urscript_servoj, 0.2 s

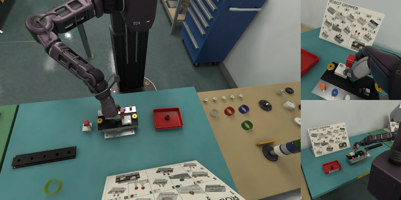R joints 84 68 -104 105 53 -30 79, 540 -244 132, 13 45 -88, 98 -21 4, 7, tips 14 23 105, 14 49 104, 6 38 53, -9 36 47, -19 35 43. Torso joints 695. Base. Camera 831 -291 749, -45 28 -85, 37 92 10
servoj([1.4646, 1.1933, -1.8114, 1.8244, 0.9336, -0.5180, 1.3729])
rq_move(232)
set_thumb([0.014, 0.023, 0.105])
set_index([0.014, 0.049, 0.104])
set_middle([0.006, 0.038, 0.053])
set_ring([-0.009, 0.036, 0.047])
set_little([-0.019, 0.035, 0.043])
set_torso([0.695])
set_base([0.000, 0.000, 0.0000])

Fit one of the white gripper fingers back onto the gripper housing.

servoj([1.4652, 1.1986, -1.8068, 1.8374, 0.9286, -0.5285, 1.3785])
rq_move(219)
set_thumb([0.014, 0.019, 0.105])
set_index([0.013, 0.053, 0.104])
set_little([-0.018, 0.035, 0.042])
